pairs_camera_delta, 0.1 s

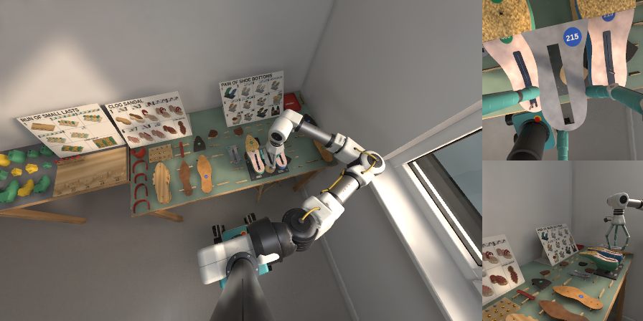R 159 2 995, 0 43 90, 89 42 -20, 67, tips 0 -40 200, 35 20 199, -34 20 199. Base. Camera 1879, 0 -41 -91

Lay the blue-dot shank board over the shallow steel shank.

position x=+56 y=-18 z=+10 rotation rx=+1.3 ry=+0.4 rz=-0.2 grip=-14 thumb thumb_x=+0 thumb_y=+2 thumb_z=+0 index index_x=-4 index_y=-2 index_z=-1 middle middle_x=+2 middle_y=-2 middle_z=+0 | base forward=+0 left=+0 turn_left=+0.0
